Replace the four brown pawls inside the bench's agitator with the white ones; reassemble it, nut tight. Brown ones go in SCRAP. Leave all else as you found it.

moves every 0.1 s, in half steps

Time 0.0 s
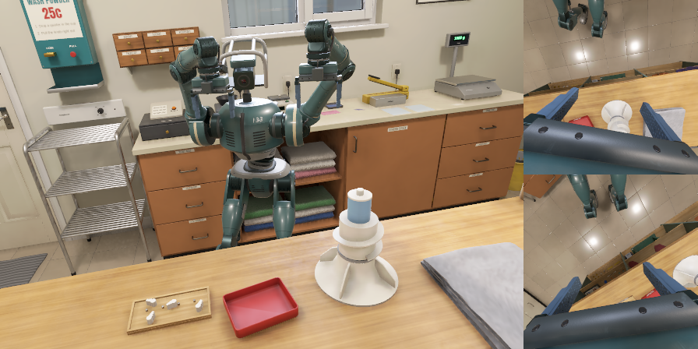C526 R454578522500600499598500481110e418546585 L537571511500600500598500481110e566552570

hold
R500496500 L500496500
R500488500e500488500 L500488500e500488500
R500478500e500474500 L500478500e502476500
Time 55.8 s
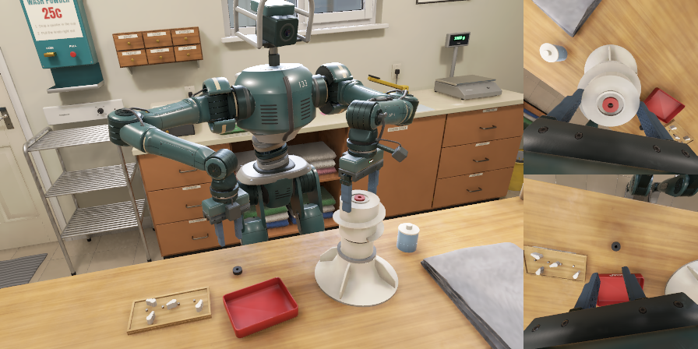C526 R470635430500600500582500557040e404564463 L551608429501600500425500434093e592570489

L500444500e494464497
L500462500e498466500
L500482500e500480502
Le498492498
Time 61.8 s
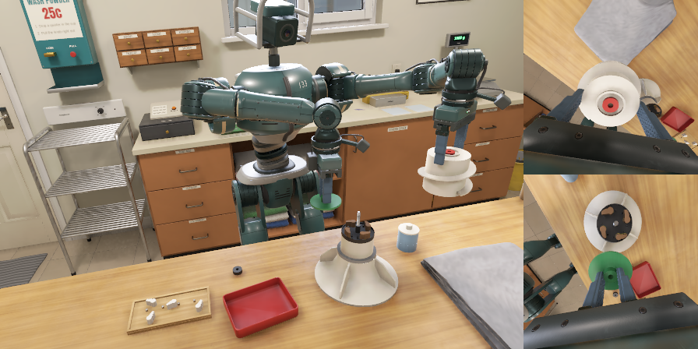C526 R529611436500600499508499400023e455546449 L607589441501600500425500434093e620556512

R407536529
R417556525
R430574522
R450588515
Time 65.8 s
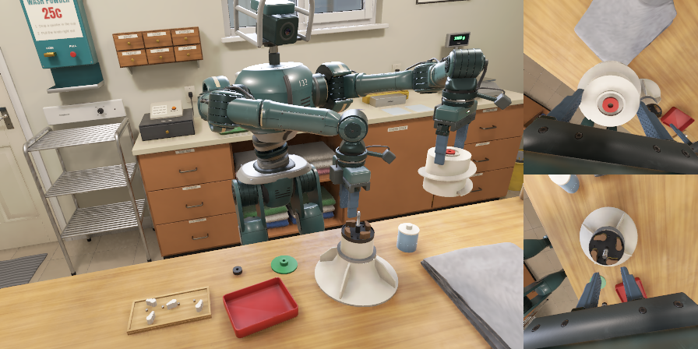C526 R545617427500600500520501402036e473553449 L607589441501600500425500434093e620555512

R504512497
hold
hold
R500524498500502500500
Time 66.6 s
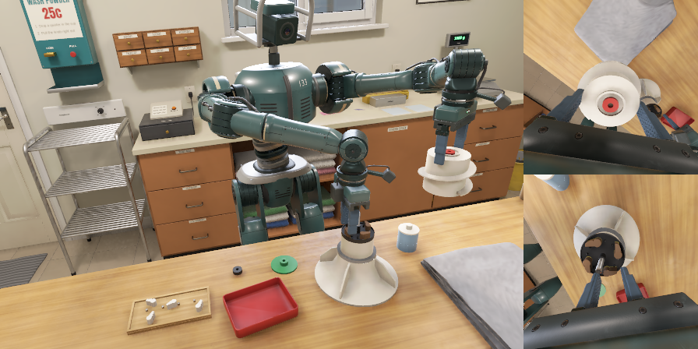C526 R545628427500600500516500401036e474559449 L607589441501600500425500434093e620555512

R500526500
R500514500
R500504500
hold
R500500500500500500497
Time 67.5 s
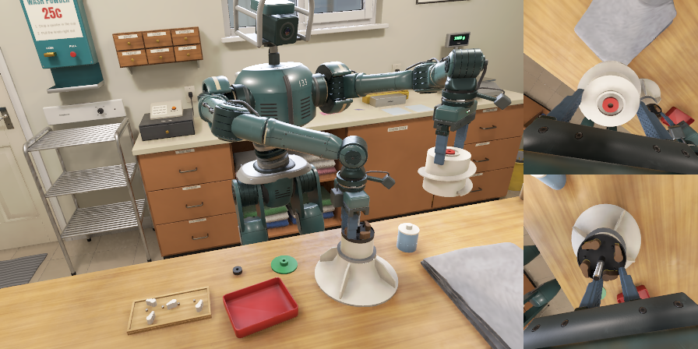C526 R545631427500600500515500401030e475561449 L607589441501600500425500434093e620555512

hold
R500500500500500500497
hold
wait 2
R500466500
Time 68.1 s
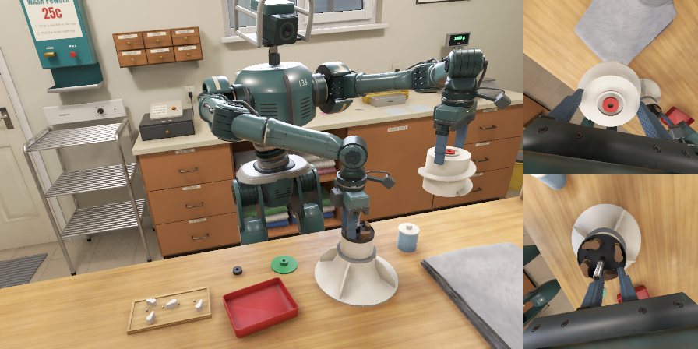C526 R545631427500600500515500401026e475561449 L607589441501600500425500434093e620555512

R500430500
R498408498
R490408497e489450506
R463436483500506500500e467462498
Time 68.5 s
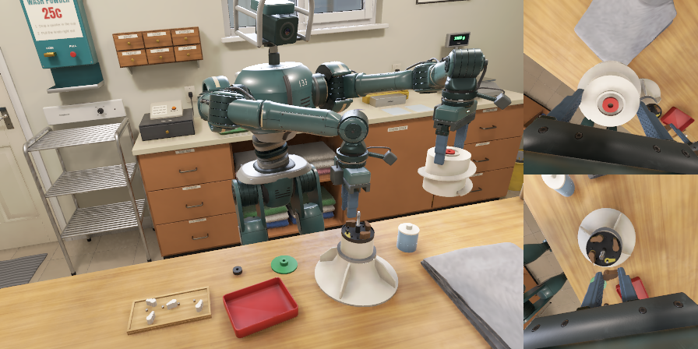C526 R545613426500600500515500401026e473552450 L607589441501600500425500434093e620555512

R435472468500512500500e448478491
R415502457500514500500
R407514454500516500500
R405528452502518502500
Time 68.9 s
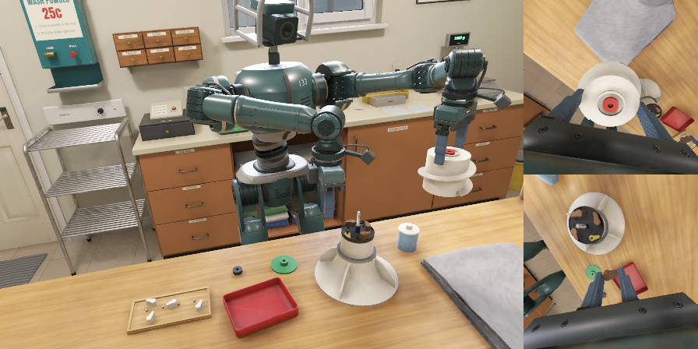C526 R528611418501600500505500400026e458549448 L607589441501600500425500434093e620555512

R407538454500518502500
R411548456500516500500
R416554459500516500500
R418564459500518502500
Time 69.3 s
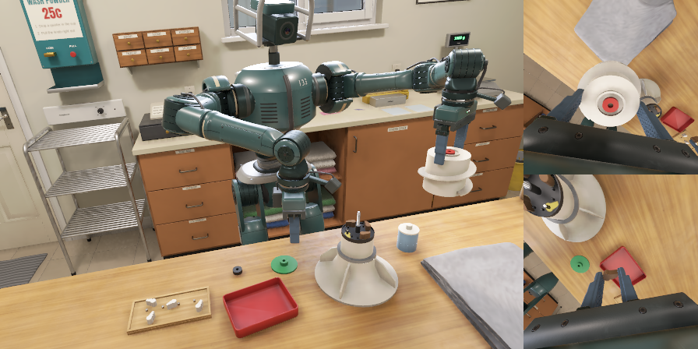C526 R508621408500600500492500400026e445554447 L607589441501600500425500434093e620555512

R424566460500518500500
R424570462500516500500
R424570464500516500500
R426570464498516500500
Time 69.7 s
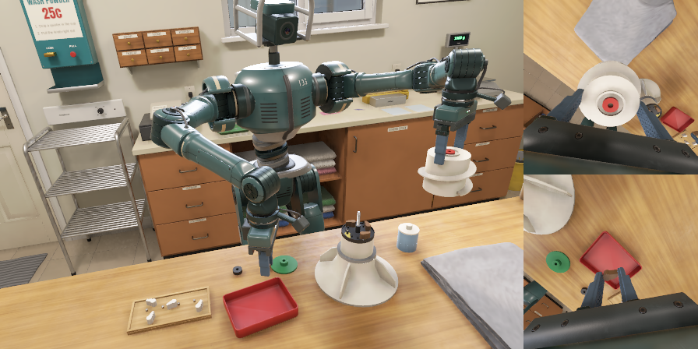C526 R492636399500600501479501402026e437562447 L607589441501600500425500434093e620555512

R433570465498514500500
R455568478500510500500e496532501
R481560491e508526499
R495534497
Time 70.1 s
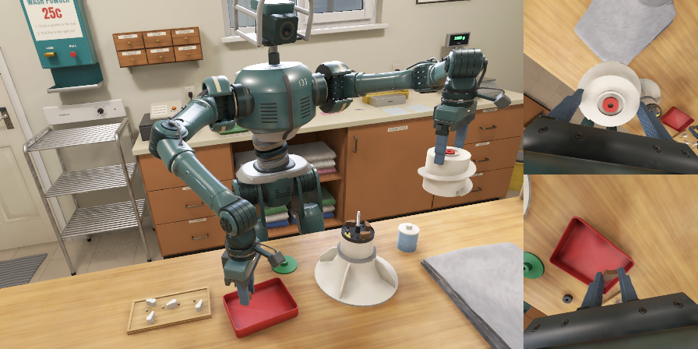C526 R482651394500600501472501404026e435570447 L607589441501600500425500434093e620555512

hold
hold
hold
hold
R503528504
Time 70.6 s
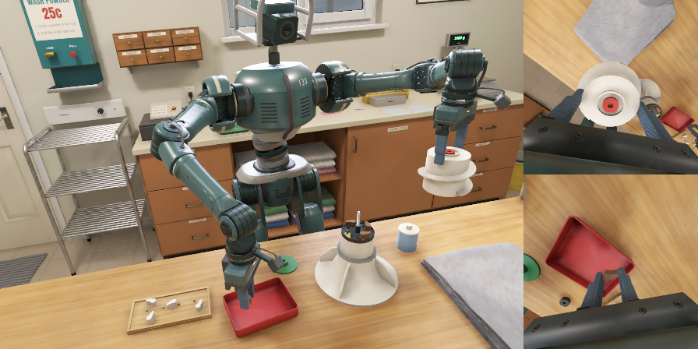C526 R481652394500600500472500404026e436570447 L607589441501600500425500434093e620555512

R503554506
R503560506
R505552503
R503540504
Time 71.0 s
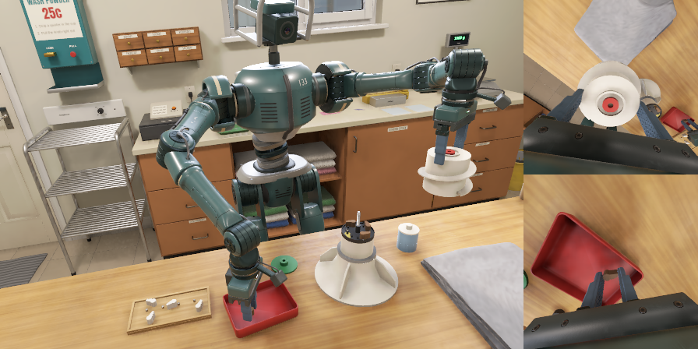C526 R482664395500600501472501404026e439577447 L607589441501600500425500434093e620555512

R500526502
R500514500
hold
hold
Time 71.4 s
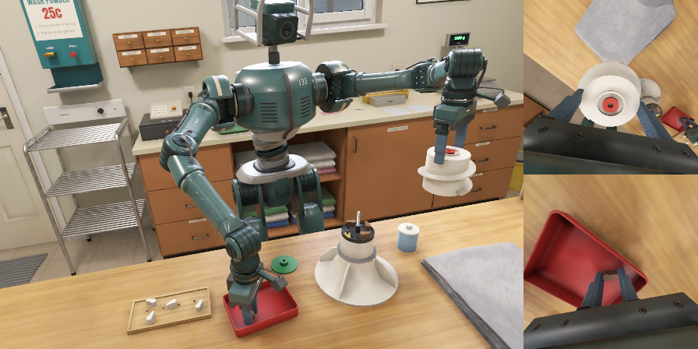C526 R482667395500600500472500404026e440579447 L607589441501600500425500434093e620555512

hold
R498506500500500500510
hold
hold
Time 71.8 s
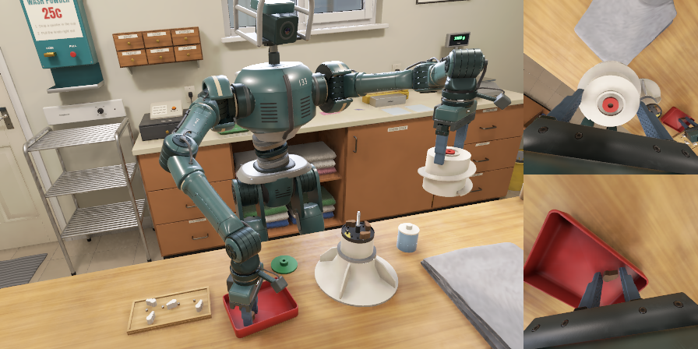C526 R482667395500600500472500404035e440579447 L607589441501600500425500434093e620555512

hold
R502494502
R502466500
R498434500
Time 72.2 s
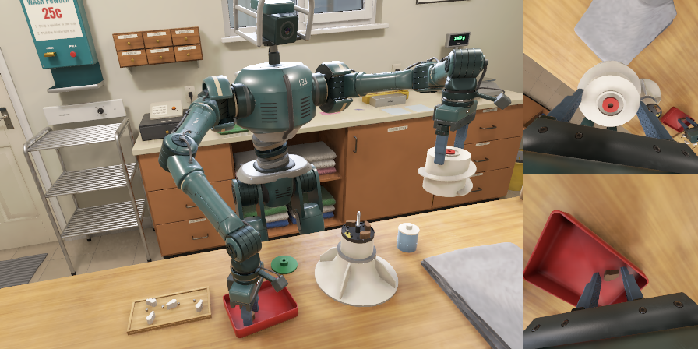C526 R482665395500600500472500404036e439577447 L607589441501600500425500434093e620555512

R492414501
R480414505500502500500
R451440513
R420474521502504500500e424474522
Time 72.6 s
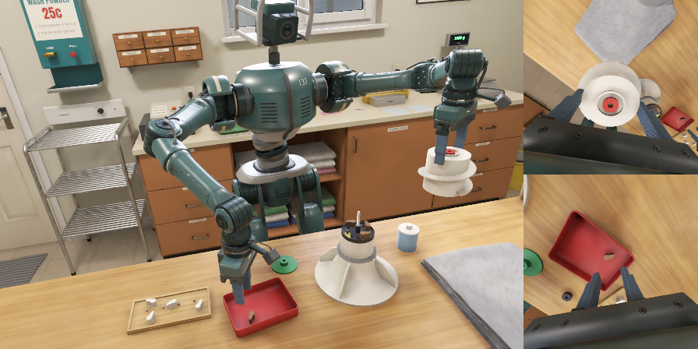C526 R477648396500600499471499404036e429568449 L607589441501600500425500434093e620555512

R399496528502506500500e420482533 Le500498502
R395504528
R401516528500504500500
R412528524
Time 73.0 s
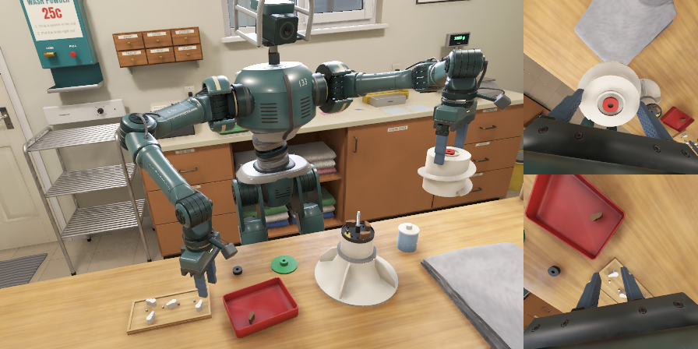C526 R455649402500600500468500405036e412566457 L607589441501600500425500434093e620555512

R442544516
R473552506500502502500
R492536501
R498512500500500500500
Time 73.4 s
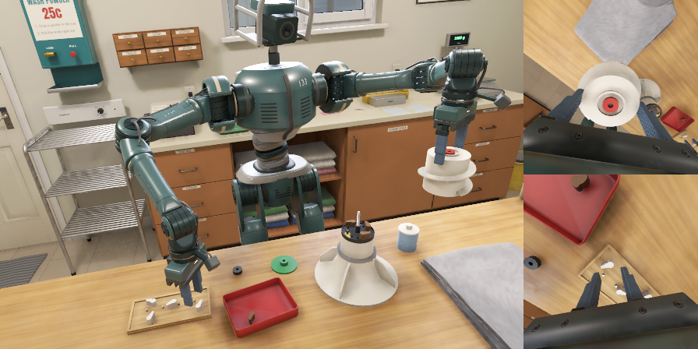C526 R447658404500600500467500406036e408569459 L607589441501600500425500434093e620555512

hold
hold
R480506503500526500500
R459512508500554500500
